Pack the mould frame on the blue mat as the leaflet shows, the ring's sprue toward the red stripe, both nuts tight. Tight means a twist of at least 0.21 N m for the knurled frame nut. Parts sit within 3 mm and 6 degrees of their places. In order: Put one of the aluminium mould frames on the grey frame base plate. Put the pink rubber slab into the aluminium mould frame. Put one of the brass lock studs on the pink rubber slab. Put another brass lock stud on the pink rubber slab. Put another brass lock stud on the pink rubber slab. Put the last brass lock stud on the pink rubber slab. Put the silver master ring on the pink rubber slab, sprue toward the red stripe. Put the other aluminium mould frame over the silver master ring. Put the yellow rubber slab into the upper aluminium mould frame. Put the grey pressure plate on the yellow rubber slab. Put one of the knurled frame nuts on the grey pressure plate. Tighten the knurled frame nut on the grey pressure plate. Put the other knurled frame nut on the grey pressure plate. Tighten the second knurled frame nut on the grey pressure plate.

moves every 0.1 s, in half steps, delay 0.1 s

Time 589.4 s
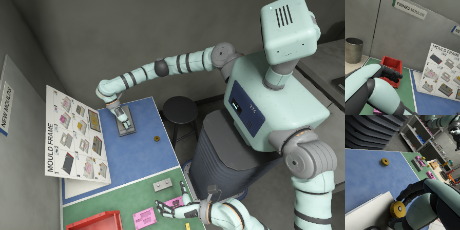C554 R451705382500600499568499427029t513519604i520560605m505561605e497655435 L507664290451544575579485560080t513510603i518411604m503411605e610670243

R502496500502422502500t500504500i500496500m500496500
R502496500502474502500t500499500i500496500m500496500
R504496502504536500500i500501500m500496500
R504498504502578500500t500502500i499499500m500501500
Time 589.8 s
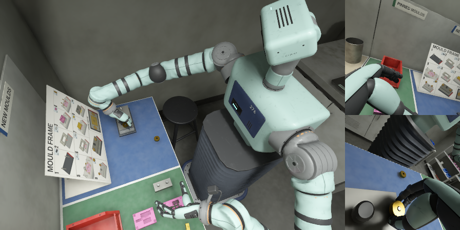C554 R451705381500600499590500456024t513520605i521557605m505556605e492651420 L507664289451544575579485560080t513510603i518411604m503411605e610670243

R502498504500600500500t500507499i499498500m500499500
R502498504500610500500t501512498i499495499m500498499
R502498502500612500500t502513497m500496499
R504498500500612500500m500496498
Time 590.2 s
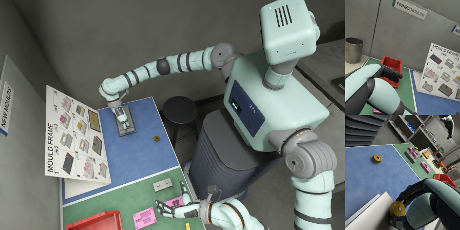C554 R451705382500600501535501406022t511522605i520557605m505556605e499657440 L507664290451544575579485560080t513510603i518411604m503411605e611670243

R504498500500610502500i499494498m500495498
R504498500498610502500e539508555
R504498498498610502500i499494499
R504496498498610502500
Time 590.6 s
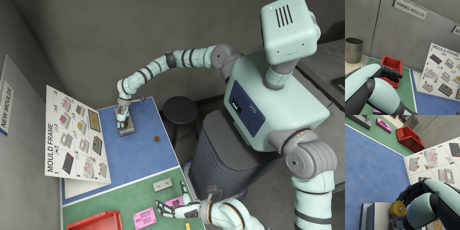C554 R451705382500600501454501411021t511523604i520557605m505556605e509659456 L507664290451544575579485560080t513510603i518411604m503411605e610670243

R504496498498612502500e515536485
R502498498498612502500
R502496498500612502500
R502496498500612502500
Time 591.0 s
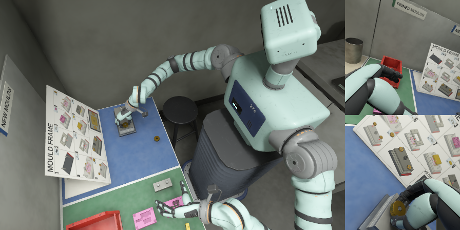C554 R451705382501600500403501475021t511523604i520557605m505556605e512665454 L507664290451544575579485560080t513510603i518411604m503411605e610670244

R500496498500610502500
R500496498502610502500
R498494498502612502500t504511498
R498494498502600502500e534550338
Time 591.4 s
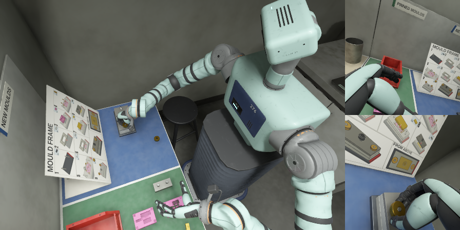C554 R451705382501600499416501555021t510521604i520556605m505555604e512678433 L507664290451544575579485560080t513510603i518411604m503411605e610670244

R500496498504582502500t505513497i500496499e540528346
R504498498504552502500
hold
hold
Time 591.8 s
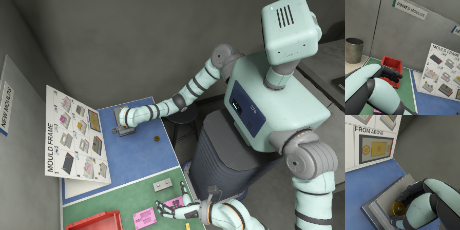C554 R451705382501600500453501588021t511522604i520556605m505556605e519685404 L507664289451544575579485560080t513510603i518411604m503411605e610670243

hold
R498496500500470500500t504510498m500496499
R498496500500438500500t501504499i500498499m500498499
R500496502500414502500t499500500i500501500m500501500
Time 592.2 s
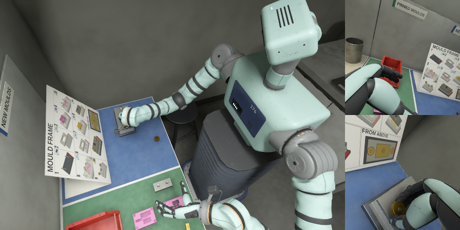C554 R451705382500600500440500580021t512522605i520556605m505556605e519685407 L507664289451544575579485560080t513510603i518411604m503411605e610670243

R500496502498398500500t500499500
R502498500498390498500t500499500i500502500m500502500
R502498500498388500500t500498500i500503500m500502500e482432631
R504498502498388500500t500495500i500505500m500504500
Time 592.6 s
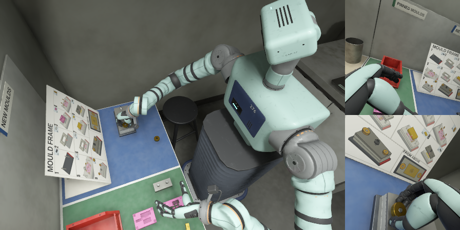C554 R451705381500600501401500515025t512520605i520558605m505558605e514678436 L507664289451544575579485560080t513510603i518411604m503411605e610670243

R504496504498388500500t500495499
R502494502498390500500m500503500
R500496502498390500500t501499500
R498496502498390500500e482464507
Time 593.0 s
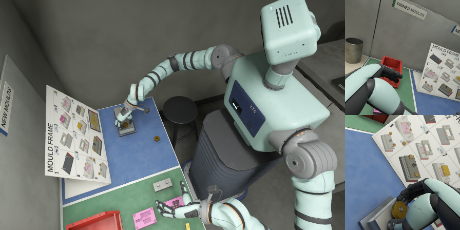C554 R452705382500600502423501436034t512515604i520562605m505562605e512664455 L507664290451544575579485560080t513510603i518411604m503411605e610670243

R498494502498390500500
R500494500498390500500
R502496498498390500500
R502496498498390500500
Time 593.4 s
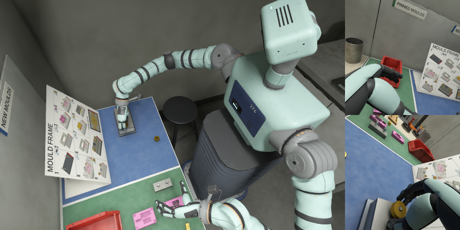C554 R451705382500600501496501400034t512516605i520562605m505562605e507659453 L507664290451544575579485560080t513510603i518411604m503411605e610670244

R502494500500390498500t500504500i500497500m500498501
R502494500500390500500t500506500i500495500m500496501
R502496498500394500500i500495500m500495500
R502496500502406500500t500505500i500495500m500494500
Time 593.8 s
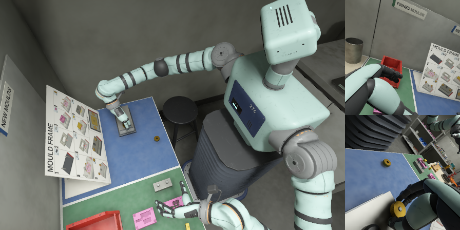C554 R451705382500600498571499430027t513519605i520559605m505560606e496655434 L507664290451544575579485560080t513510603i518411604m503411605e610670244

R502496500504428502500t500500499i500495500m500494500
R504496502504486502500t500499500i500499500m500495500
R504496504504546500500t500503499i499497499m500499499
R502498504502584500500t501509499i499497499m500499499
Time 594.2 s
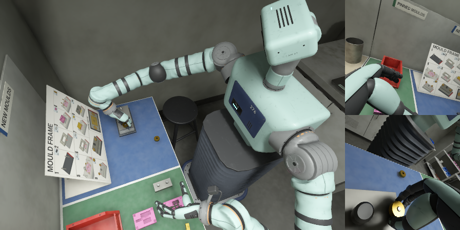C554 R451705381500600500589500454023t513519604i520557606m505554606e492650421 L507664289451544575579485560080t513510603i518411604m503411605e611670244

R502500504500604500500t501514497i499495499m500497498
R502498504500610500500t503513497
R504498502500612500500i499495499m500495498
R504498502498612502500
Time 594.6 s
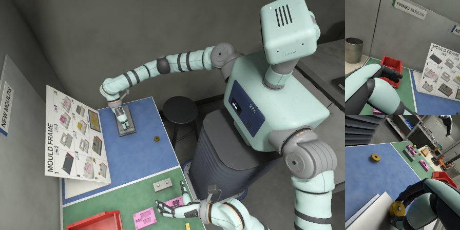C554 R451705382500600501532501405020t511522604i520556606m505555605e499656440 L507664290451544575579485560080t513510603i518411604m503411605e611670244

R504498500498612502500i499494498
R504498500498612502500e537506552
R504498500498612502500
R504498498498610500500
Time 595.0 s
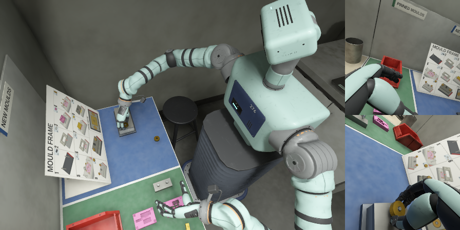C554 R451705382500600502451501413020t511523604i520556605m505555605e508658456 L507664290451544575579485560080t513510603i518411604m503411605e611670243

R504498498498610502500
R504498498498612502500e507552456
R504496496498612502500
R502496496500612502500t504511498
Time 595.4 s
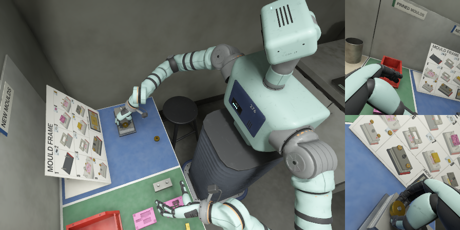C554 R451705382501600500402501478020t511523604i520556605m505555605e511665454 L507664290451544575579485560080t513510603i518411604m503411605e610670244

R502496496502612502500
R500496496502612504500
R498494496502610504500
R498494498500596504500e538550342
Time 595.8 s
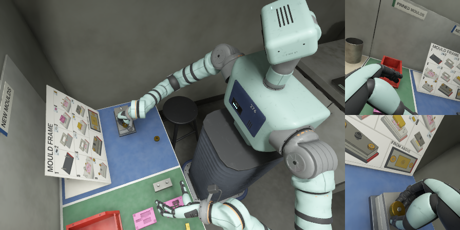C554 R451705382501600500418501558021t511521605i520555605m505554605e512677432 L507664290451544575579485560080t513510603i518411604m503411605e610670244

R500496498502572502500t504510498i500497499m500497499
R504498498502516502500t502504500i500499500m500499500e517510459
R502498500502456502500t501499500i500501500m500500499e499504552
R500498502500418502500t500497500i500501500m500500499
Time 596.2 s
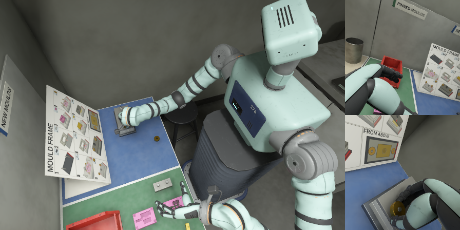C554 R451705382501600500439500579022t510522605i520557605m505556605e518684409 L507664289451544575579485560080t513510603i518411604m503411605e610670244

R500498500498398502500t500497500i500501500m500501500
R502498500498390500500t500497500i500502500m500502500
R504498500498390500500t501495500i500505500m500505500
R504496502498390500500t501496500i500504500m500505500
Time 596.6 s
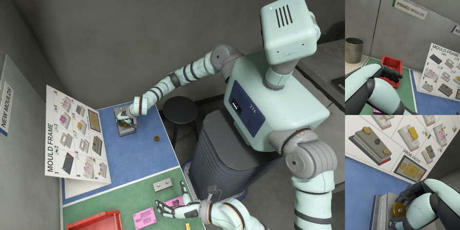C554 R451706382500600501401500515027t511518605i520558605m505558605e513678437 L507664290451544575579485560080t513510603i518411604m503411605e610670243

R502494502498388500500t502498499i500503500
R502494502496388500500
R502496502496390500500i500501500
R498494502498392500500e482464507
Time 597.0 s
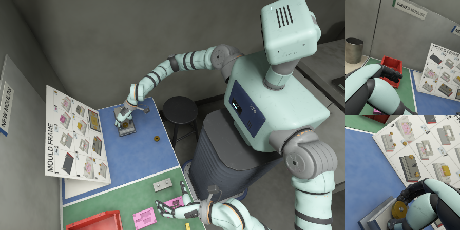C554 R452706382500600502423501436034t512516604i520562605m505562605e512665455 L507664290451544575579485560080t513510603i518411604m503411605e610670243

R498494500498390500500
R500494498498390500500
R502496500498390498500
R502494498498390498500
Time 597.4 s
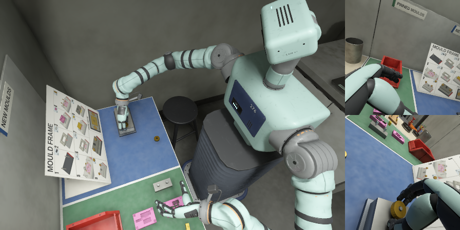C554 R451706382500600501496501400034t513515604i520562605m505562605e507659453 L507664290451544575579485560080t513510603i518411604m503411605e610670244

R502494498498390500500t500502500i500498500m500498500
R502496498500390500500t500505500i500496500m500495500
R502496500502392500500i500496500
R502494500502406500500i500496500m500495500
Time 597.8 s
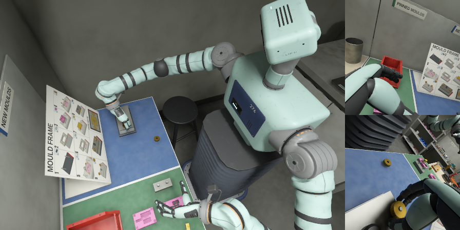C554 R451706382500600499571499430029t513518604i520560605m505559605e496655434 L507664290451544575579485560080t513510603i518411604m503411605e610670244

R502494500502430500500t500503500i500496500m500495500
R504496500502488502500i500498500m501500500
R504498502502546502500t500503501i500501500m500501500
R504498506502584500500t500502500i500499500m500499500
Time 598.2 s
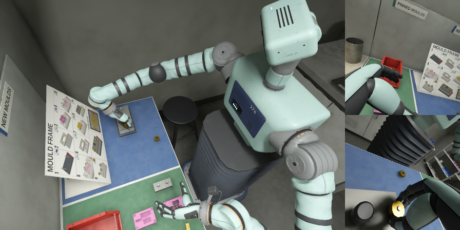C554 R451705381500600499588500453024t512520604i520557605m505556605e492650420 L507664289451544575579485560080t513510603i518411604m503411605e611670244

R504498504500604500500t501506499i499497499m500496499
R502498502500610500500t502510497i499494499m500494498
R502498502500610500500
R504498500498610502500t502510498i500494499m500493498
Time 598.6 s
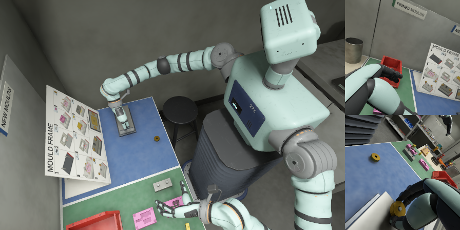C554 R451705382500600501532501405022t511522604i520557605m506556605e499657441 L507664290451544575579485560080t513510603i518411604m503411605e611670244

R504496500498612502500
R504496500498612500500e537506552
R504498500498610502500t503510498
R504498498498610502500
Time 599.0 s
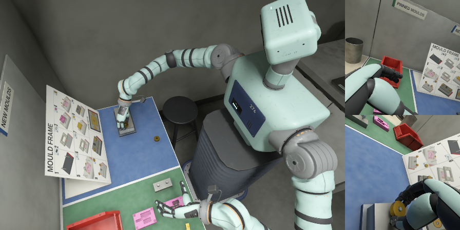C554 R451706382501600502451502413021t511522604i521556605m506555605e509658456 L507664290451544575579485560080t513510603i518411604m503411605e611670244

R504496498498610502500
R504496498498612502500
R502496498500612502500
R502496498500612502500e498564412
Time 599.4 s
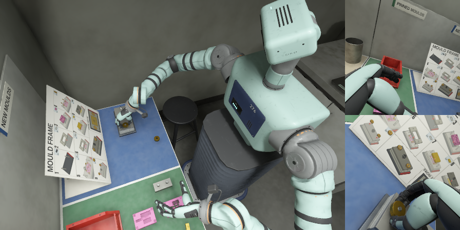C554 R451706382501600500402501478021t511522604i521556605m506555605e511665454 L507664290451544575579485560080t513510603i518411604m503411605e610670244

R502496498500612502500
R502496498502612502500
R500494496502608504500
R498494496502596504500e538544342
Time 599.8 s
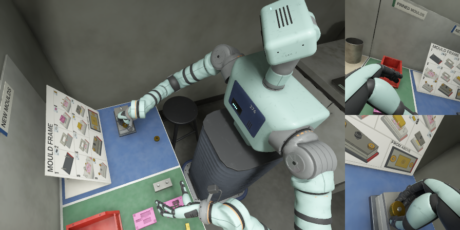C554 R451705382501600500419501558021t511521604i520555605m506554605e512678431 L507664290451544575579485560080t513510603i518411604m503411605e610670243

R500494498502578502500t504512497i499496499m499495498e539524354
R504498498502546500500
hold
R502496500
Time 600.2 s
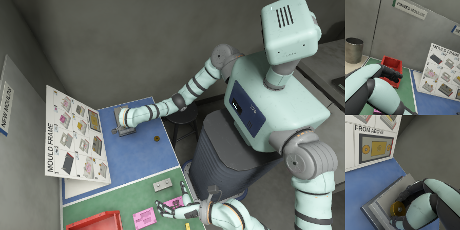C554 R451705382501600500453501588021t511522604i520556605m505555605e519684404 L507664289451544575579485560080t513510603i518411604m503411605e610670243

Rt505510498m500493498
R500496500500496502500t503507498i499496499m500495498
R500496500500470502500t501503500i500499500m500498500
R500496500500440502500t499500500i500501500m500501500
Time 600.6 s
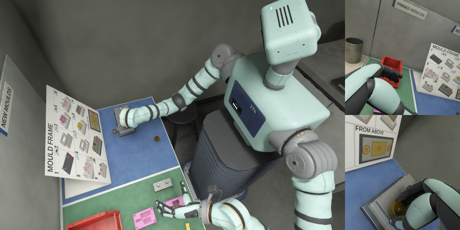C554 R451705382500600500449500586021t512521604i520556605m505555605e519685405 L507664289451544575579485560080t513510603i518411604m503411605e610670243

R500496500498414500500t499499500i500501500m500502500
R500496500498398498500t499498500i500502500m500502500
R504498502498392498500t500498500i500502500m500502500
R504498502498390500500t500495500i500505500m500505500
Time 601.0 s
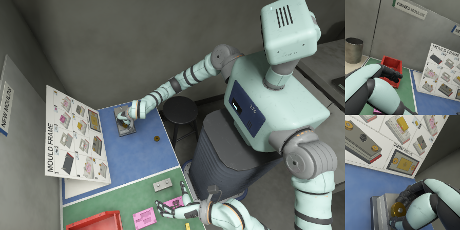C554 R451705381500600501407500536026t511519604i520558605m505558606e514680430 L507664289451544575579485560080t513510603i518411604m503411605e610670243

R504496502498388500500
R502496502498388500500t501498500
R502496502498388498500
R500496502496390498500m501501500
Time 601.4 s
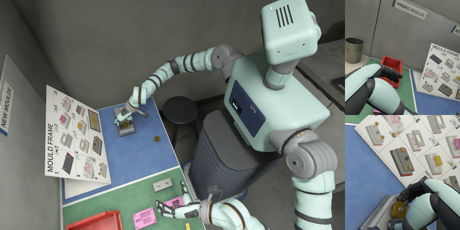C554 R451706382500600502411501454033t512516604i520562605m505562606e512667453 L507664290451544575579485560080t513510603i518411604m503411605e610670243

R498496500496390500500
R498496500496390500500m501501500
R500496500498390500500
R502496500498390500500
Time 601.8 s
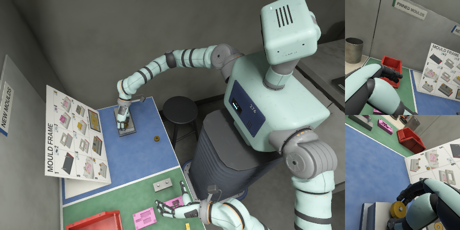C554 R451706382500600501475501403033t512516604i520562605m506562605e508658456 L507664290451544575579485560080t513510603i518411604m503411605e610670243

R502496500498390500500
R502494498500390500500t500503500i500497500m500497500
R502494498500390500500t500505500i500495500m500495500
R502496500500392500500t500505500i500494500m500495500
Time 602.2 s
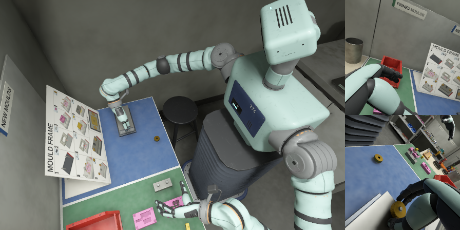C554 R451706382500600499555500417031t512517605i520561605m506561605e499656440 L507664290451544575579485560080t513510603i518411604m503411605e610670243

R502496500502406500500t500505500i500494500m500495500
R502494500504430500500t500504500i500494500m500495500
R504494502504488502500t500501500i500498500m500499500
R504496502502548502500t500505499i499496499m500498499
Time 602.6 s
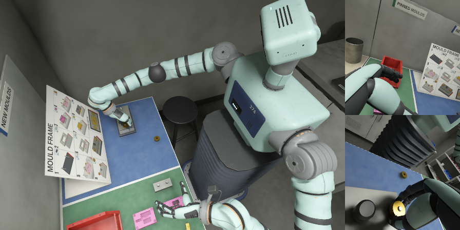C554 R451705381500600499592499462023t513521605i521557606m506556606e492650419 L507664289451544575579485560080t513510603i518411604m503411605e610670243

R502498504500584500500t501510497i499495498m499497498
R502498504500604500500t502512497i499495498m499496498
R502498504500610500500
R504496502500612500500t504511498i499493499m500495499
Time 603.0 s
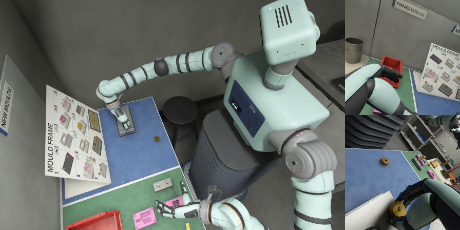C554 R451706382500600501551501414021t511522604i520556605m505555605e497655435 L507664290451544575579485560080t513510603i518411604m503411605e611670243

R504496502498612500500
R504496500498612502500
R504498500498612502500e535502552
R504498500498610502500
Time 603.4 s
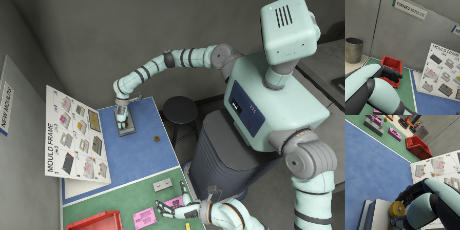C554 R451705382500600502469502405020t511523604i520556606m505555605e506657454 L507664290451544575579485560080t513510603i518411604m503411605e611670243

R506498498498610500500
R504498498498612502500e513540483
R504496498498612502500
R504496498498612502500t505511497
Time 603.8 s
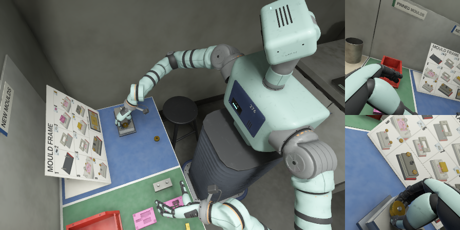C554 R451706382501600501409501459020t511523604i521556606m505555605e510661456 L507664290451544575579485560080t513510603i518411604m503411605e610670243

R502496498500612502500
R502496498502612502500
R502496496502612502500
R498494496502608504500e525564353
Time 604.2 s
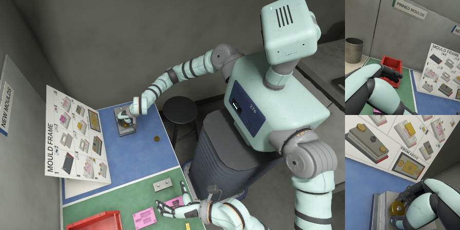C554 R451706382501600500409501540020t511522604i521556606m505555605e510673440 L507664290451544575579485560080t513510603i518411604m503411605e610670243

R498494496502596504500e540554342
R502494498502578502500t509512497e541530356
R504496498502546502500
hold
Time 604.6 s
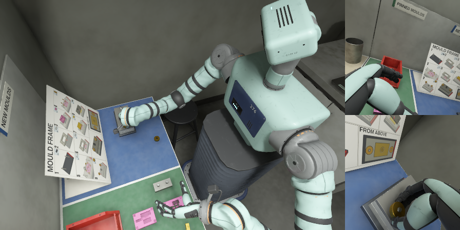C554 R451705382501600500450501587020t508522604i521555606m505556606e517684409 L507664289451544575579485560080t513510603i518411604m503411605e610670243

hold
hold
R500496500500496502500t507508498i498495498m500495498
R500496500500486500500t502503500i499498500m500498500e499504512
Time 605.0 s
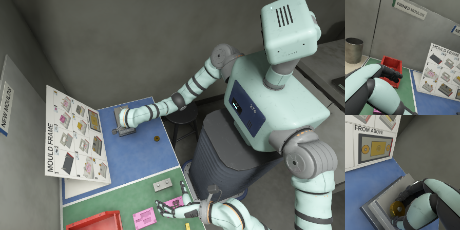C554 R451705382500600501452500588020t509523604i521555606m505556606e518684405 L507664290451544575579485560080t513510603i518411604m503411605e610670244

R500496500498476500500t500499500i500501500m500501500
R500496500498464502500t500499500m500502500
R500498500498450502500t500498500i500502500m500502500
R502498502498442500500t500497500i500502500m500502500
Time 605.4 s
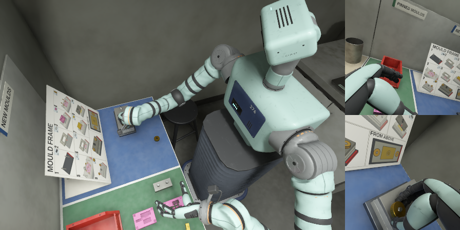C554 R451705382500600501433500574024t509521604i521557606m505558606e517685413 L507664289451544575579485560080t513510603i518411604m503411605e610670243

R502498502500446500500t501494500i500507500m500505500
R502498502500458500500t502495500i500505499m500505499
R502496502498476500500t503498500m500503499
Ri499500499
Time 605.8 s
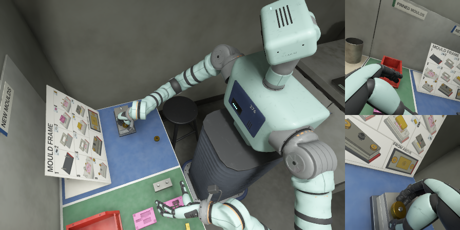C554 R451706382500600501411499545034t510516604i521563606m505563605e514681429 L507664290451544575579485560080t513510603i518411604m503411605e610670243

Rt502500500m500499500
Rt502503500i500497500m500498500
Rt501505500i500496500m500495500
Ri500496500m500495500
Rt500504500i500496500m500495500
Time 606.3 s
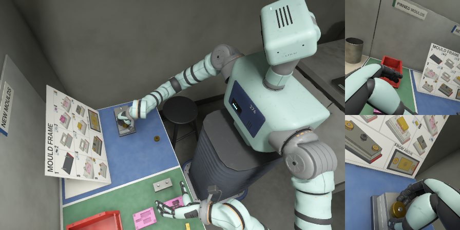C554 R451706382500600500410500544030t512518604i520561605m505561605e514680431 L507664289451544575579485560080t513510603i518411604m503411605e610670243

Rt500503500i500496500m500495500
Rt500498500i500496500m501500500
Rt500503499i500499499m500498499
R502498500t501513497i499495499m500494498
Rt502521494i499491497m499490496
Rt501515496i499492498m499492497
R502496502500502500500t501515496i499492498m499490497
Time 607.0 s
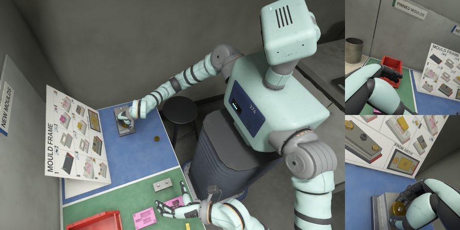C554 R451706382500600500410500544021t513523604i520556605m506557605e514680431 L507664289451544575579485560080t513510603i518411604m503411605e610670243

R500496502500514500500t501516496
R500496502500528500500t502516495i499492498
R502496500500538500500t503519494i498491498m500489496
R502496500500546500500t504522492i498491497m500488495e510512435
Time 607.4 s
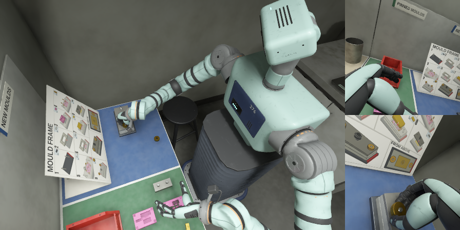C554 R451706382500600500416500554020t511522604i520555605m505557605e515682426 L507664289451544575579485560080t513510603i518411604m503411605e610670243

R500496502500550502500t505523492i498490497m500487495
R502496502500548502500t507522492e519510415
R502496500500542500500t509523492m499488495
R500498500502534500500
